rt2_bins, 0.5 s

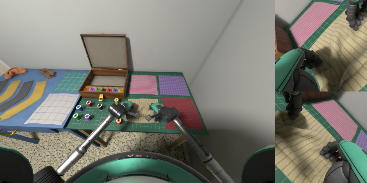R 386 -110 15, 0 3 -100, 97 25 1, 75, tips 15 2 124, 21 91 125, 4 92 125, -13 92 122, -27 90 109. L 400 56 15, -1 -2 -100, -96 28 0, 75, tips 15 -2 124, 21 -92 125, 4 -92 125, -13 -92 122, -28 -94 108. Base. Head 0 48. Camera 91 0 612, 65 0 -76, 0 -100 0

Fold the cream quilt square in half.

0 128 128 127 128 128 128 96 128 137 128 128 121 128 128 121 127 128 122 128 129 119 129 128 128 127 128 128 128 90 128 121 128 128 134 128 128 135 128 128 135 128 128 137 129 128 128 128 128 128
